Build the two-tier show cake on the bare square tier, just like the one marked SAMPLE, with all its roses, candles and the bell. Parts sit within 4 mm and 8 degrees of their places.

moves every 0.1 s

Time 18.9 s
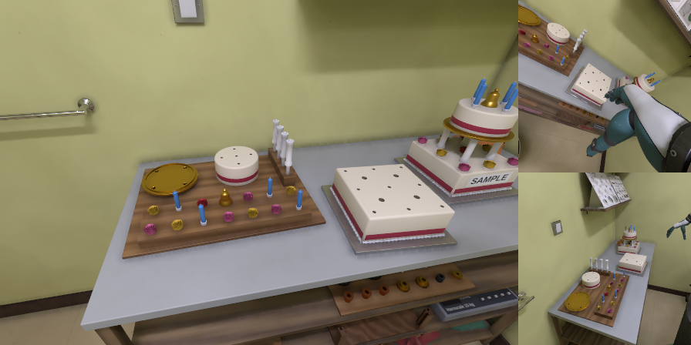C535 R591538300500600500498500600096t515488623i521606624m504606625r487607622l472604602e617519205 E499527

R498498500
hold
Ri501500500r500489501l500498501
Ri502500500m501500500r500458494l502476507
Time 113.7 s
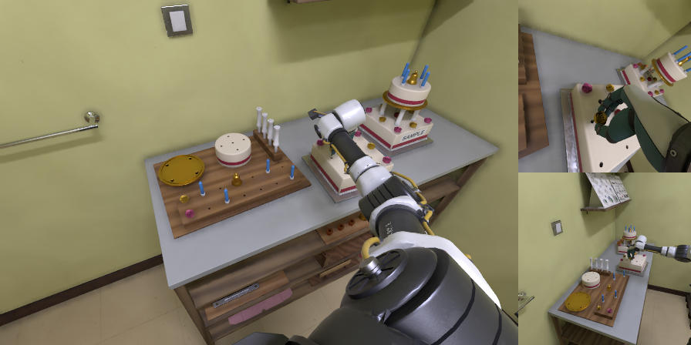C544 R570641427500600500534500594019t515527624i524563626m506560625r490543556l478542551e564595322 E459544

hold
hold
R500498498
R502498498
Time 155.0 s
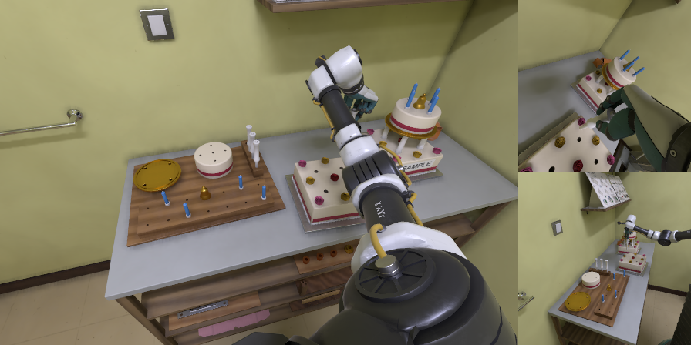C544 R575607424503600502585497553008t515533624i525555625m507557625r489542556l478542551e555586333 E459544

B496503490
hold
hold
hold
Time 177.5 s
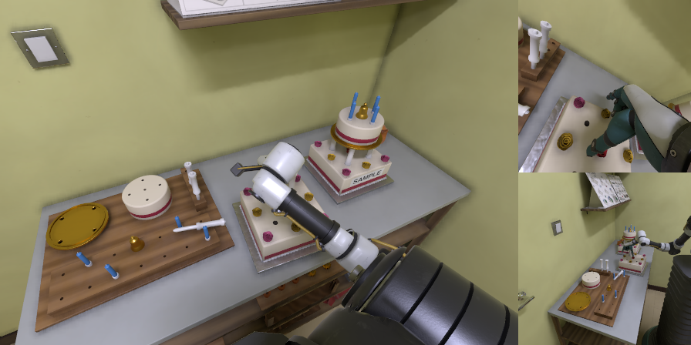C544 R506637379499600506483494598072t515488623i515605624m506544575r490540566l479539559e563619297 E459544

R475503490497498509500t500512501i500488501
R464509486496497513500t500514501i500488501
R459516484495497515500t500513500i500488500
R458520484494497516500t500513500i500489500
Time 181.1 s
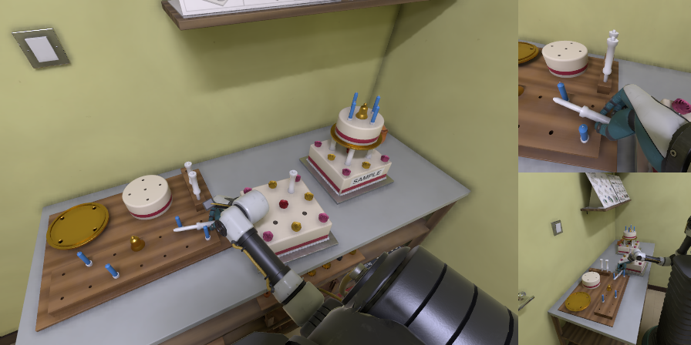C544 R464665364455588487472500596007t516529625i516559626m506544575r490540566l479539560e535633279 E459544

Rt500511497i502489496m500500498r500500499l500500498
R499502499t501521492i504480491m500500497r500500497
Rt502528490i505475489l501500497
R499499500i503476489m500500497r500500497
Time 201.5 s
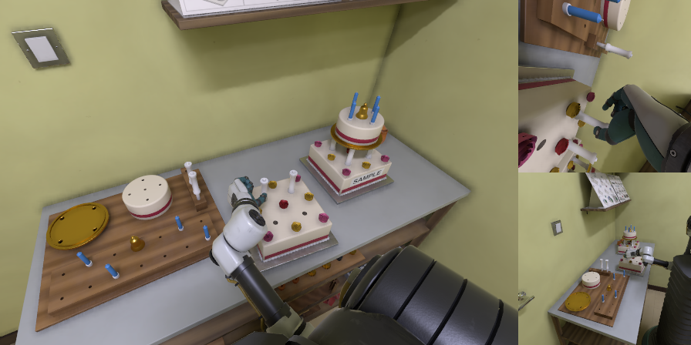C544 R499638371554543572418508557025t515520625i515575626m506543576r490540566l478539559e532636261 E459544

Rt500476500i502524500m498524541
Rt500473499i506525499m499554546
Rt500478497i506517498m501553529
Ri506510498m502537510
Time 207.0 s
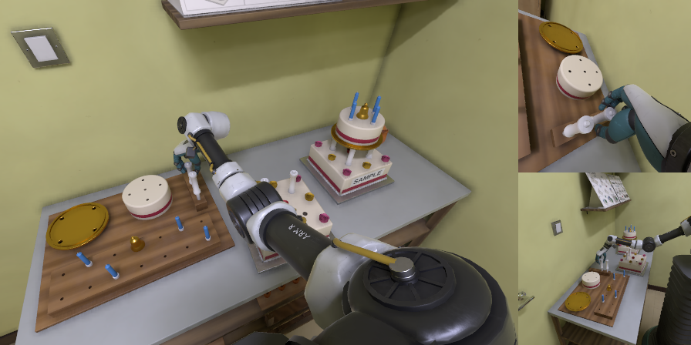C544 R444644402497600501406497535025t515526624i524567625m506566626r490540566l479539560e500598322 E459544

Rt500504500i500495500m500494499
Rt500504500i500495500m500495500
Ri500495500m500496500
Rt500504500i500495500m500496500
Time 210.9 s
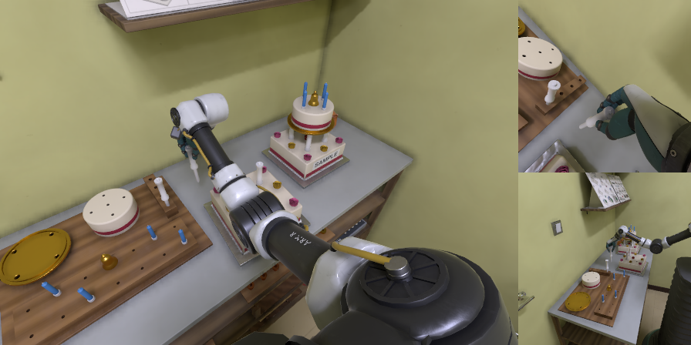C544 R448628403497600501422497562009t516533624i524559626m507555625r490543556l478542551e500602320 E459544

B503523435
B503519443
B502516454
B501511470
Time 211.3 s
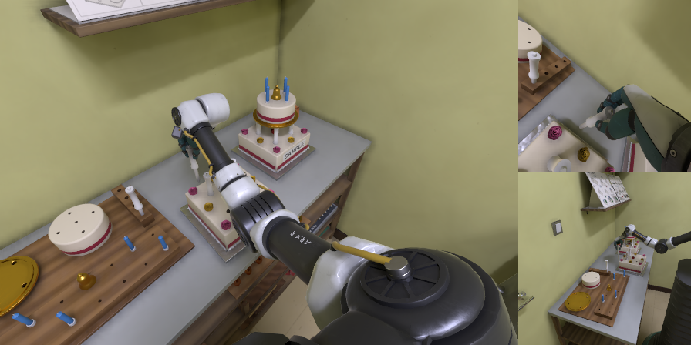C544 R448628404497600501422497562009t516533624i524559626m507555625r490543556l478542551e501602320 E459544

B501505486
hold
hold
Rt503522492i497485494m499493497
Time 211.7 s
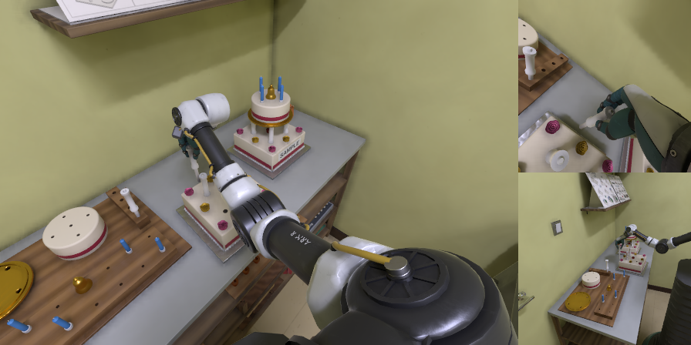C544 R448628403497600501422497562009t516533624i524559626m507555625r490543556l478542551e501602319 E459544

hold
hold
hold
hold
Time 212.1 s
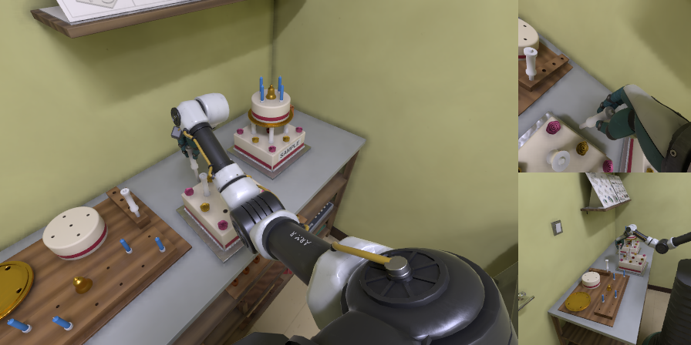C544 R448628403497600501422497562008t515533624i524559626m506555625r490543556l478542551e501602320 E459544

Rt504523491i497484494m499492496
hold
Rt504524491
R500497498i496483493
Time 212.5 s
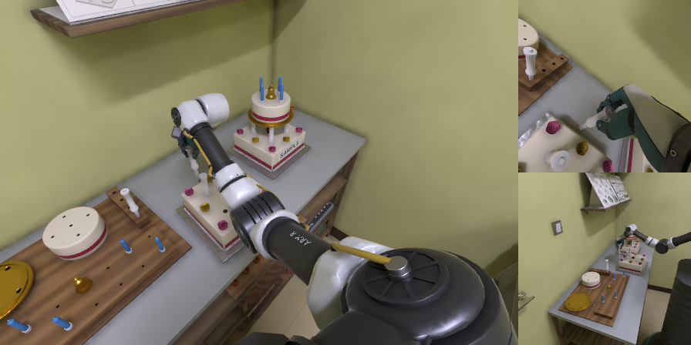C544 R448628403497600501422497562007t515534624i525559626m506553624r490543556l478542551e501602319 E459544

R502485497
R505470496500501500500t504524490i496482492
R515459492500503500500
R528458486500506500500
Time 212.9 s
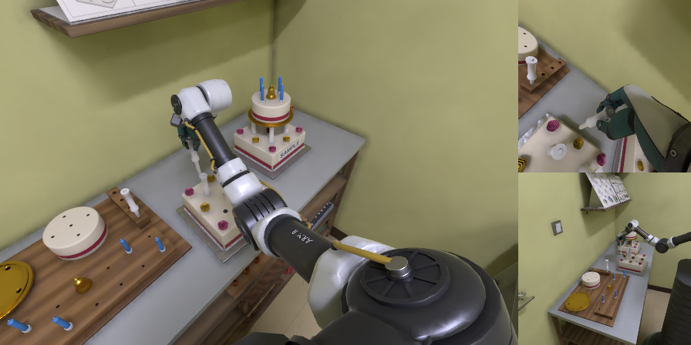C544 R452616401497600502424497564007t515535624i525559626m506553624r490543556l478542551e503601320 E459544

R540468480500508500500
R548481477500510500500
R553494475500510500500
R554503475500510500500
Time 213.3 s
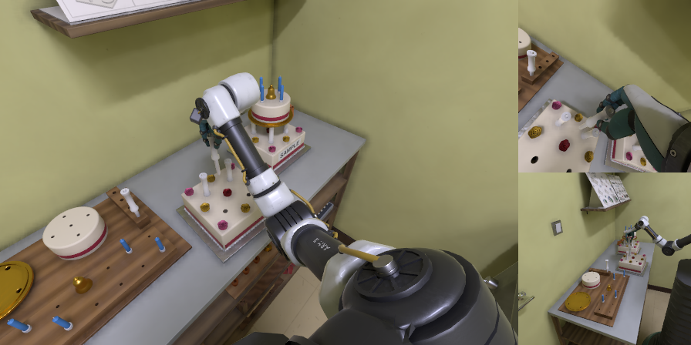C544 R471610393497600503433496574006t515535624i526559626m506553624r490543556l478542551e518609319 E459544

R552511476499510499500
R549515476499510499500
R540517479499508500500
R530517483499506500500t505523491i495481492
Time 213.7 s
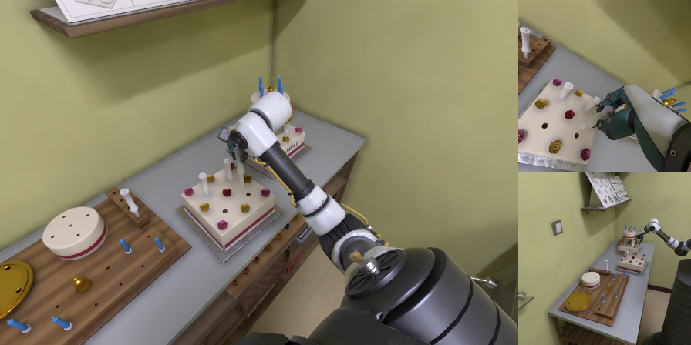C544 R489617384498600503443496582006t515535624i526559626m506553624r490543556l478542551e546614314 E459544

R517512490
R506504495
hold
Rt506523491i492481491m500496498
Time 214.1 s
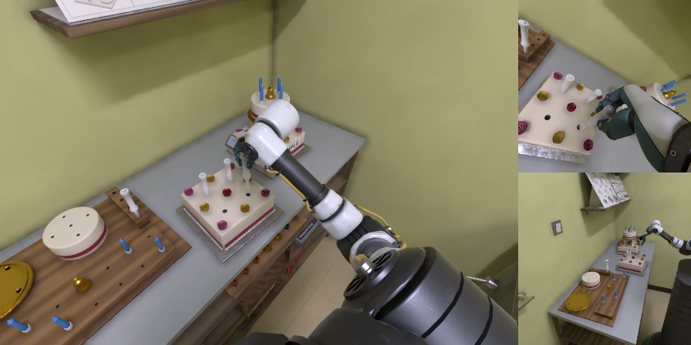C544 R492619383498600503444497583005t514535624i527558626m506552624r490543556l478542551e555613312 E459544

R499499500
hold
Rt502517494i500482494m501503502r500501500
Rt498514495m501507504
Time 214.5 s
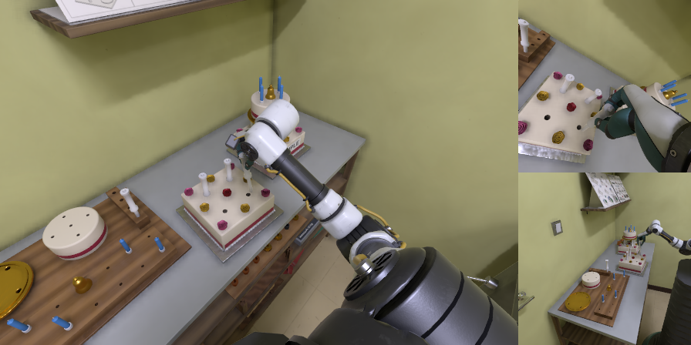C544 R492619383498600502444497583005t520536624i521563627m506549623r490543556l478542551e555613312 E459544

Rt497514495i501479493
Rt497514495i498479492m500503501
hold
hold
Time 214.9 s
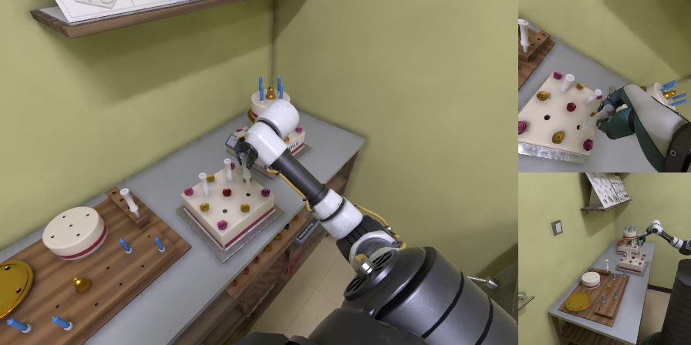C544 R492619383498600502444497583006t515535624i524561627m506553624r490543556l478542551e555613312 E459544

hold
R499499499
R499499500
hold
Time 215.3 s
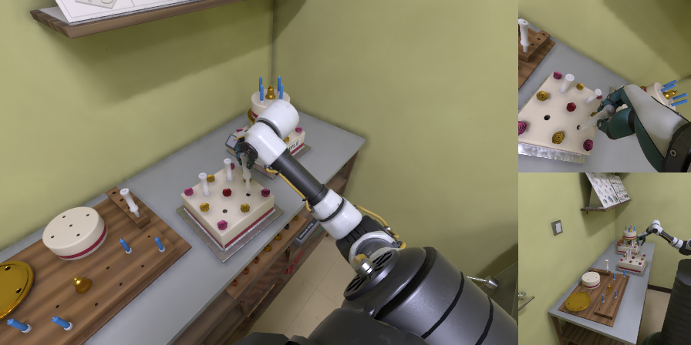C544 R492620383498600502444497583006t515536624i524561626m506553624r490543556l478542551e555613312 E459544

R499498499501501500500
hold
R499498498500500500500
R501498499501500501500
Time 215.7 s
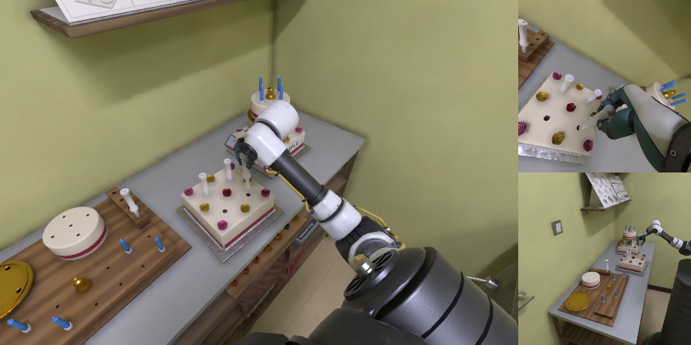C544 R492619383498600503445496583006t515536624i524561626m506553624r490543556l478542551e555613312 E459544

R503498499503500503500
R503500498504500504500
R502502498
R500503498501500502500
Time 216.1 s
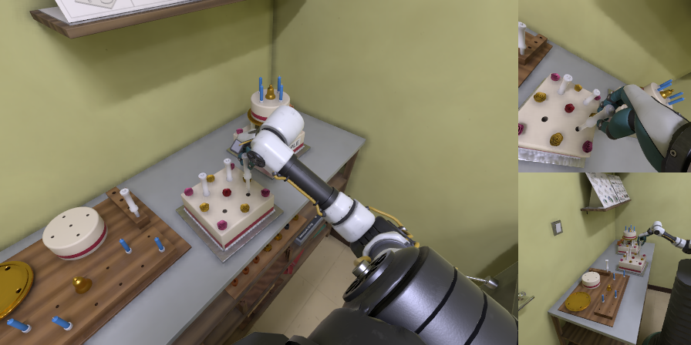C544 R493620383494600507445491583006t515536624i524561626m506553624r490543556l478542551e561611310 E459544

R499504499
R498505499
R499505499
R499505499
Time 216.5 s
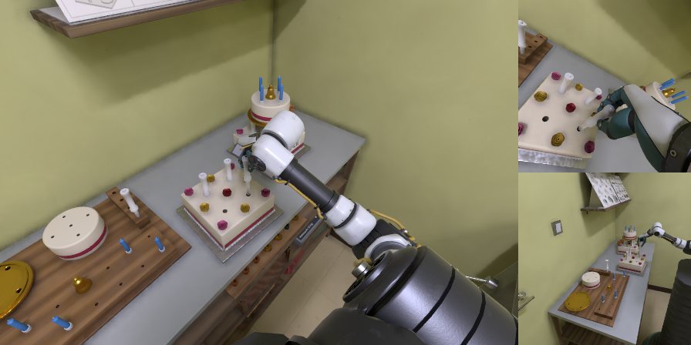C544 R493623383493600507445490583006t515536624i524561626m506553624r490543556l478542551e562612309 E459544

R499504499
R499505499
R499505499
R499505499t503514495
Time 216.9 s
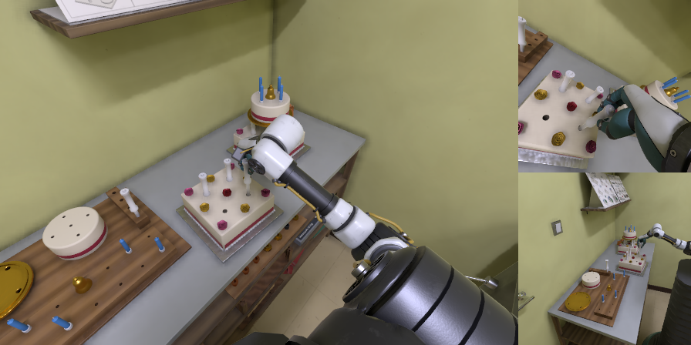C544 R493625383493600507445490583006t515536624i524561626m506553624r490543556l478542551e562613308 E459544

R499504499
R499504499
R500504499
R500505499
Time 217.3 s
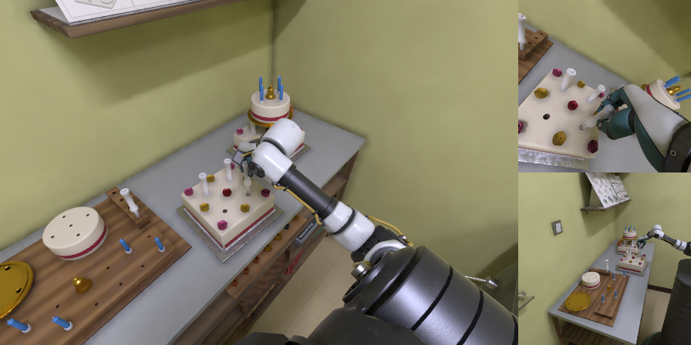C544 R493628383493600507445490583006t515535624i524561626m506553624r490543556l478542551e561614307 E459544

R499505499
R499505499
R499504499
R499504499
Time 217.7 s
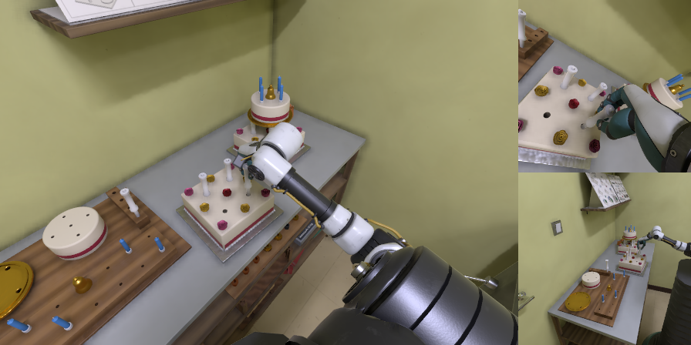C544 R493630383493600507445490583006t515535624i524561626m506553624r490543556l478542551e561615306 E459544

R499504499
R499505499
R499505499
R499505499
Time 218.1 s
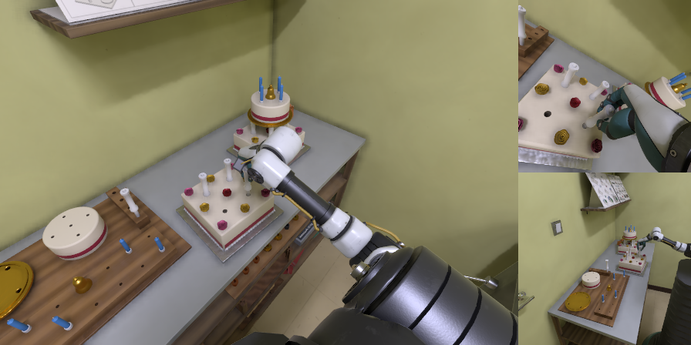C544 R493633383493600507445490583006t515535624i524561626m506553624r490543556l478542551e561616304 E459544

R499504499
R499504499
R499504499
R500505499
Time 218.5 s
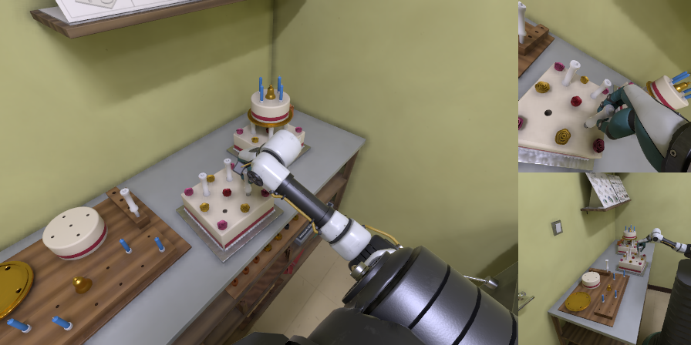C544 R493635383493600507445490583006t515535624i524561626m506553624r490543556l478542551e560617303 E459544

R500505499
R500505499
R499504499
R499504499
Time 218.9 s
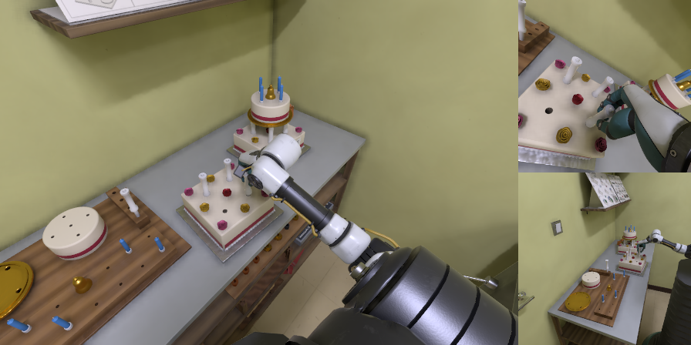C544 R493638383493600507445491583006t515535624i524561626m506553624r490543556l478542551e560618302 E459544

R499504499t502513496
R499505499
R499504499
hold
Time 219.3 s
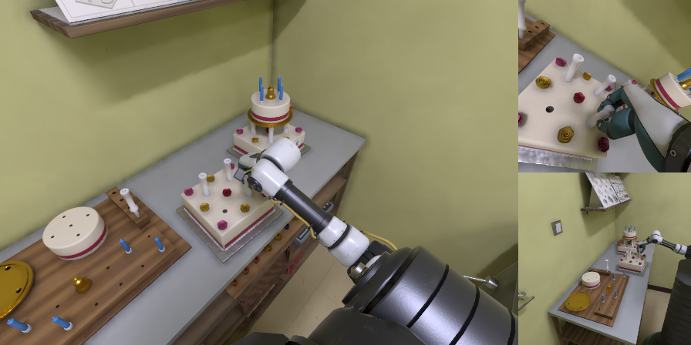C544 R493640383493600507445490583006t515535624i524560626m506552624r490543556l478542551e559619301 E459544

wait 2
Rt501508498i498490497
Rt500501500i500499500m500501500
Rt500498500i500502500m500502500
Rt500496500i499504500m500504500
Rt500490500i500509499m500513501r500499502l500499501
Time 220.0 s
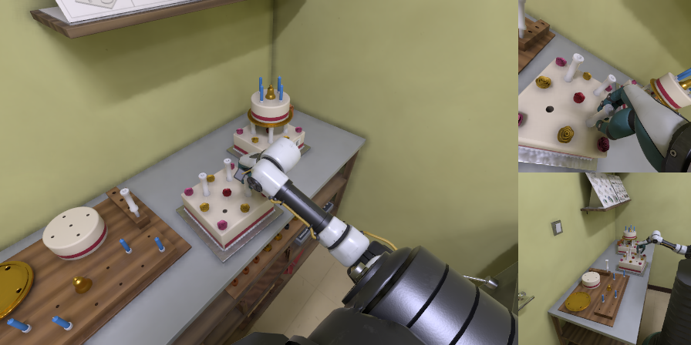C544 R493640383493600507445490583011t515533624i524563627m505554624r490543556l478542551e559619301 E459544

Rt500486500i499513499m500520501r500498504l500499503
Rt500491500i500508499m500515501r500496505l501498506
Rr500498506
Ri500499500m501501500r500500504l500499502
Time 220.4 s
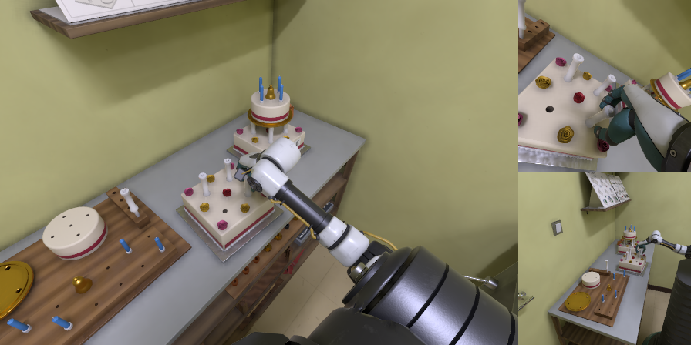C544 R493640383493600507445490583036t515521624i524574626m506572625r490540560l478540555e559619301 E459544

Ri500499500r500501503l500500502
R499494499r500500502
R499484499r500500502l501499502
R499471499t500503500i500497500m500499500l501500502
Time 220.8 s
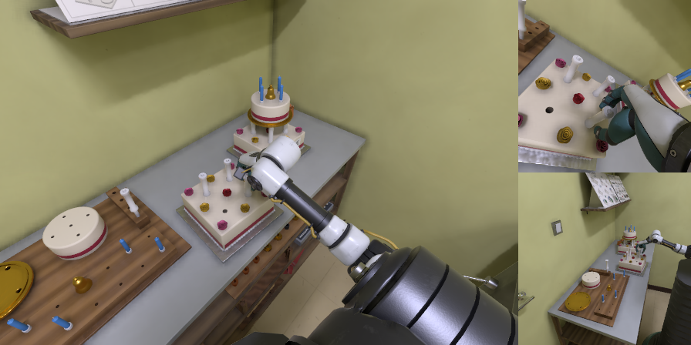C544 R493638383493600507445490583036t515521624i524573626m506572625r490540565l478539558e560618302 E459544

R499457499t501507499i499495499m500497499r500500499l500500499
R496448498500499499500t500501500i500499500m500499500r500500501l500500501
R490443495500497499500
R480445491500495499500
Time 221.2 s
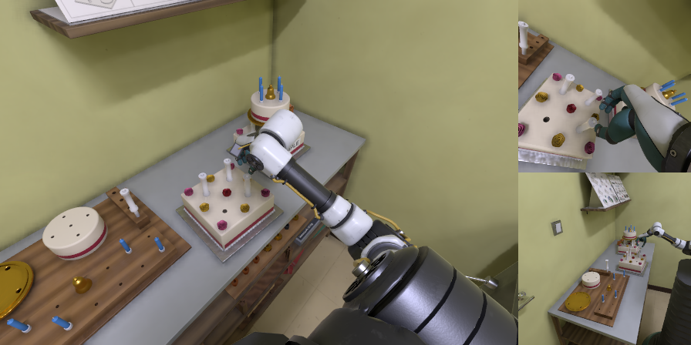C544 R491619382493600507444490582031t515524624i524570625m506571625r490540566l479539559e559612311 E459544

R469452487500493499500
R458461484499490499500
R450472482499488499500t500499500
R446482482499486499500
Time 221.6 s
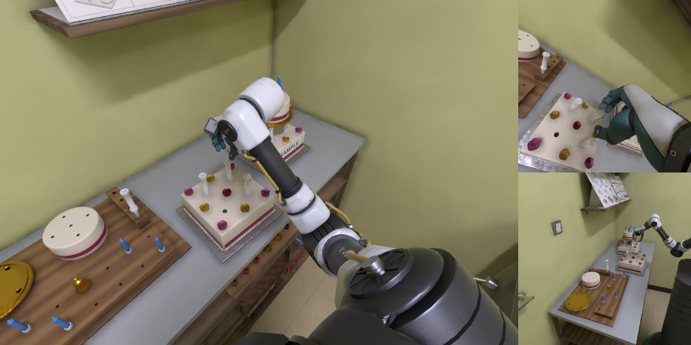C544 R477603377494600506434492574033t515523624i524571626m506571625r490540566l479539559e532615315 E459544

R443490483500485499500
R443497485500486499500
R443502487500486499500
R443507490500486499500
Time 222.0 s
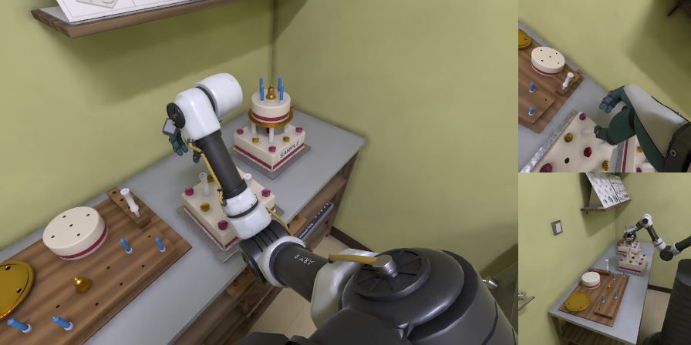C544 R454602371494600504420493559034t515522624i524571626m506571625r490540566l479539559e503613309 E459544

R443510493500486499500
R443514495500486499500
R444517497500486499500
R445521499500487499500
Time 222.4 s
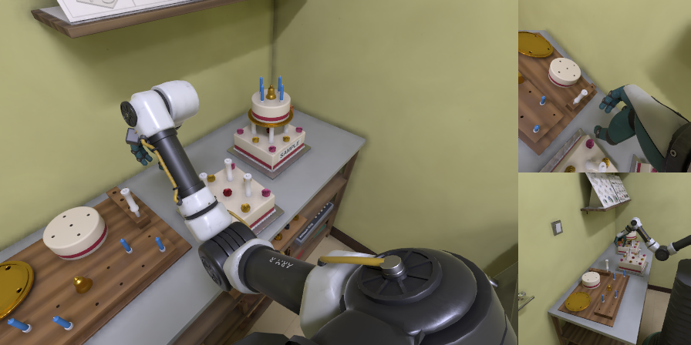C544 R431608369496600502409496542034t515522624i524571626m506571625r490540566l479539559e487606305 E459544

R447524501501488500500
R450528502501488500500
R454532504500489500500
R462534505500491500500
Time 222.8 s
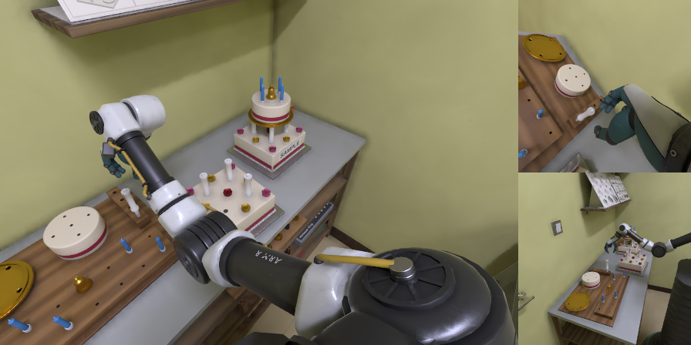C544 R410619371497600501403497525034t515522624i524571626m506571625r490540566l479539559e478597305 E459544

R474533504500494501500
R486526502501497501500
R495513500
R500503500
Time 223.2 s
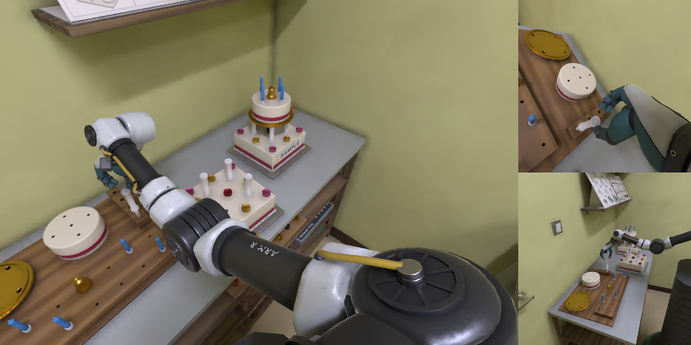C544 R403630372497600500402497519034t515522624i524571626m506571625r490540566l479539559e476592307 E459544

hold
hold
hold
R501511499
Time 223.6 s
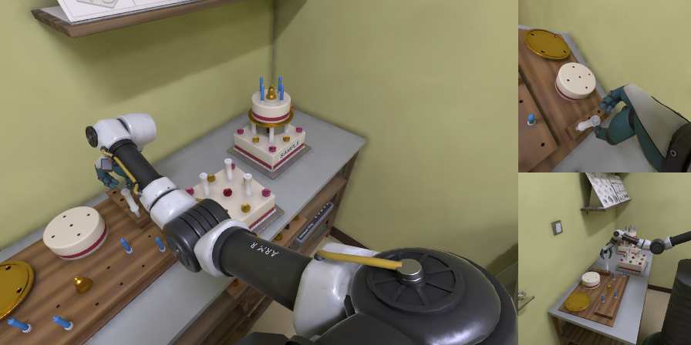C544 R403630372497600501402497520034t515522624i524571626m506571625r490540566l479539559e476593307 E459544

R502522499
R502527498
R500522499
R500518498
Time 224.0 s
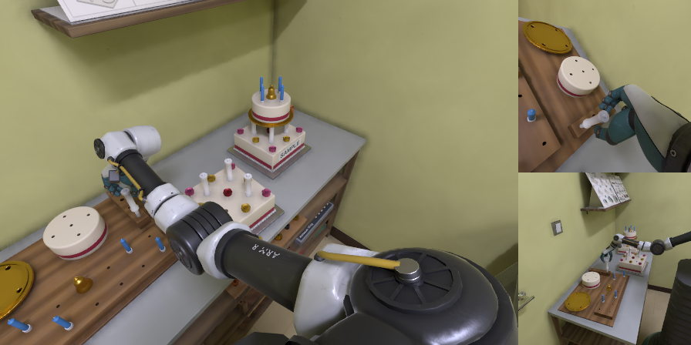C544 R403640372497600501402497520034t515522624i524571626m506571625r490540566l479539559e477594306 E459544

R500513498
R501507498
hold
hold
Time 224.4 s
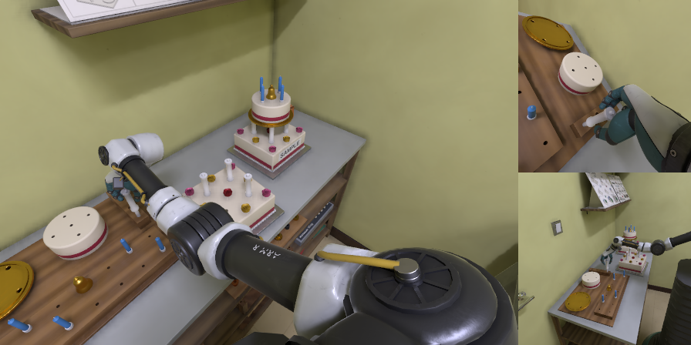C544 R403644372497600501402497520034t515522624i524571626m506571625r490540566l479539559e477595306 E459544

Rt500504500i500494500m500495500
hold
Rt500504500i500494500m500495500
Rt500504500i500494500m500495500
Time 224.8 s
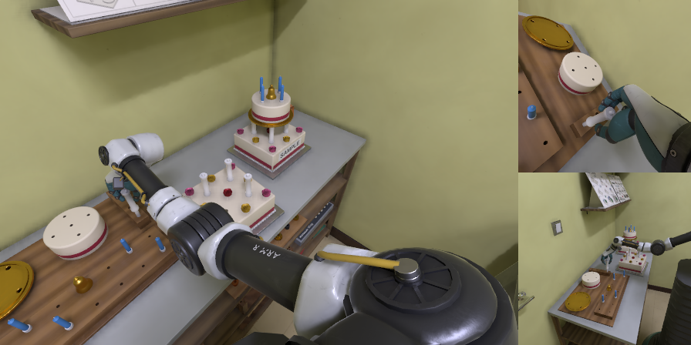C544 R403644372497600501402497520024t515526624i524565626m506566625r490540566l479539559e477595306 E459544

Ri500494500m500495500
Rt500504500i500494500m500495500
Rt500504500i500494499m500495500
Rt500504500i500494500m500495500
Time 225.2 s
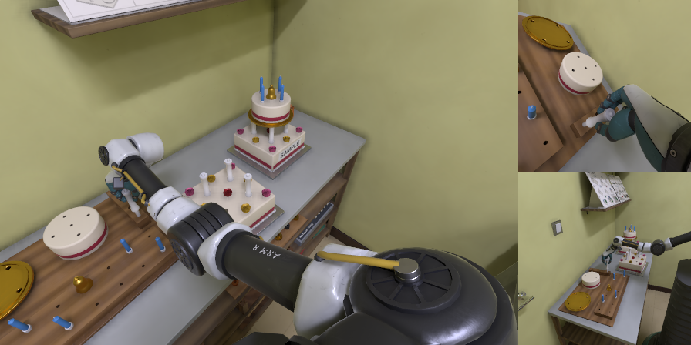C544 R403644372497600501402497520014t515530624i524558626m506559625r490540566l479539559e477595306 E459544

Rt500499500i500499500m500495500
Rm500495500
Rm500495500
Rt501506499i499496499m500498499
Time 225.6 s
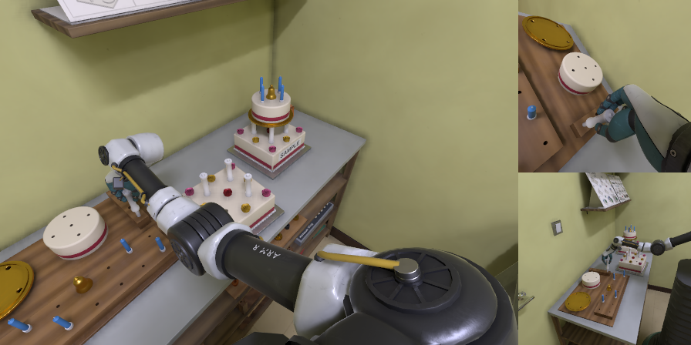C544 R403644372497600501402497520013t515528624i524558626m507555626r490540566l479539559e477595306 E459544

Rt501515496i498492497m499496497r500500498l500501498
Rr500500497l501500497
R500497498t501516496i498492497m499495497l501501497
R500489498t502517495i498491497m500494497r500500497l501501497
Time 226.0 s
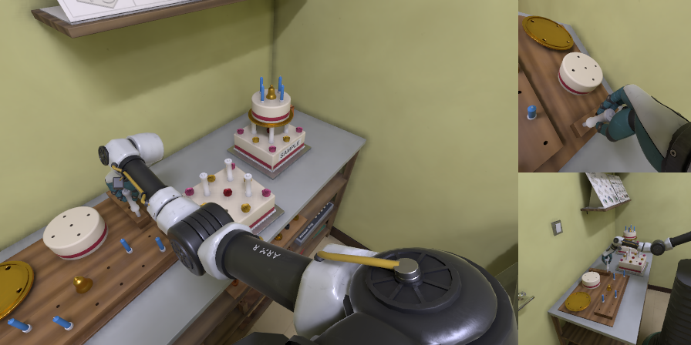C544 R403644372497600501402497520010t514531624i523557625m506555625r490540563l479539556e477595306 E459544

R500479498t502518495i498490497m500493497r500500497
R500466499i498489496l500500498
R503457500r500500497l500500498
R512452503500501500500l500500498
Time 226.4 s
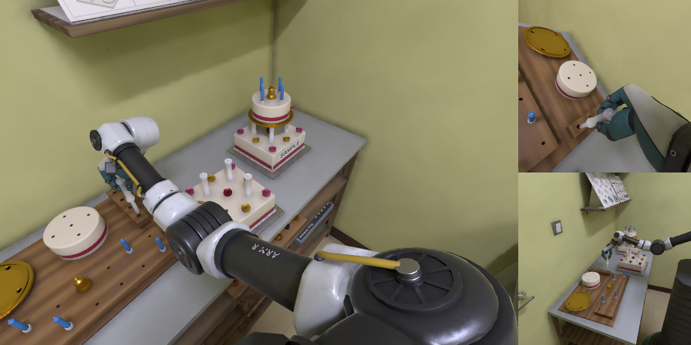C544 R404630372496600501402496520009t514531624i524557626m506555625r490540560l479540554e477594306 E459544

R523453505500503500500
R534460507500504500500t502520493i498488495m499492495r500501497l500501498
R543467508499504500500t503522492i497487495m499491495
R549476507499504499500t503525490i497486494m499490494
